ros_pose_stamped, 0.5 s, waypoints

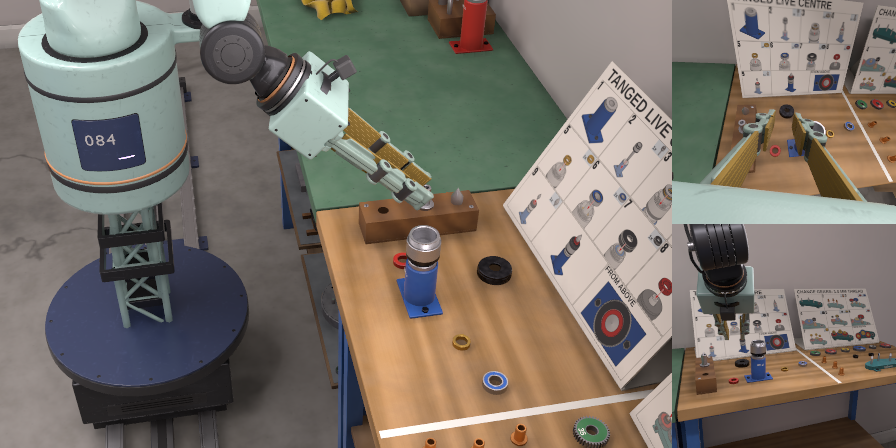R 600 469 163, 16 73 -66, 98 -21 1, 35. Camera 1600 153 940, -76 15 -63, 19 98 0
pose: {position: {x: 0.5997, y: 0.4689, z: 0.1631}, orientation: {x: -0.709, y: -0.574, z: -0.322, w: 0.255}}
gripper: {position: 0.0351}

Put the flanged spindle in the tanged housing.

pose: {position: {x: 0.5117, y: 0.5017, z: 0.1359}, orientation: {x: -0.645, y: -0.656, z: -0.275, w: 0.280}}
